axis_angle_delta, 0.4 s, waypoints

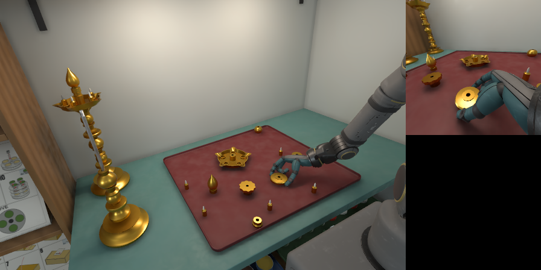R 424 -27 875, -8 76 -64, 99 10 0, 37, tips 13 4 105, 13 70 106, 5 37 62. Base. Camera -24 417 1378, 82 -33 -47, -42 -90 -10

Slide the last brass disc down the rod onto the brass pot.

position: 0.2 0.4 2.8; gripper: 2.0; thumb: 0.0 1.5 -0.1; index: 0.1 -1.3 -0.1; middle: 0.0 0.0 -0.4
base: 0.0 0.0 0.0
